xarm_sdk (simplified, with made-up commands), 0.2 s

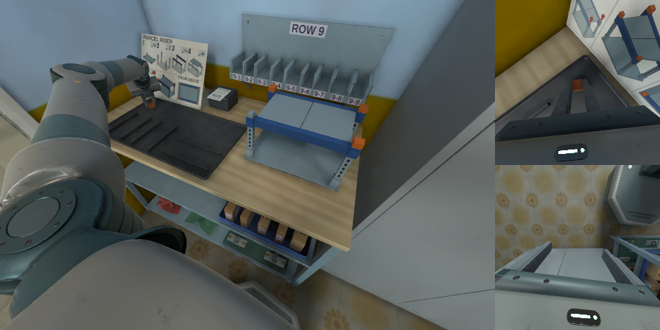R 360 -494 785, 0 0 -100, 0 100 0, 128. L 554 961 802, 19 47 -86, 93 -37 0, 25. Base. Head 34 49. Camera 118 45 1318, 54 37 -75, 56 -83 0
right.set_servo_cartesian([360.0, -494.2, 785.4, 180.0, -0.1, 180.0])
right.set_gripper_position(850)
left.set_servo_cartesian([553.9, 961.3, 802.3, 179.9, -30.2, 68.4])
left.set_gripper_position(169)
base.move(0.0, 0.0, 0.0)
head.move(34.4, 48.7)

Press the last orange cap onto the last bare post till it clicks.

right.set_servo_cartesian([360.0, -494.1, 785.5, 179.9, -0.2, 180.0])
left.set_servo_cartesian([554.1, 961.5, 808.7, 179.8, -30.2, 68.4])
left.set_gripper_position(0)
head.move(34.3, 48.7)
